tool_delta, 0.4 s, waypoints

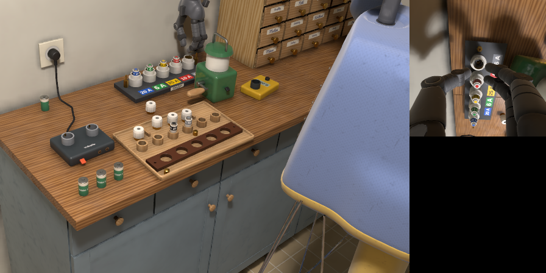R 19 841 1787, 0 100 0, 68 0 -74, 28, tips 0 -26 176, 15 25 178, -15 25 178. Camera 1817, 5 57 82, 100 -9 0

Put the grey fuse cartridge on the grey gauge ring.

R372587476500500506499t500500500i500499500m500500500
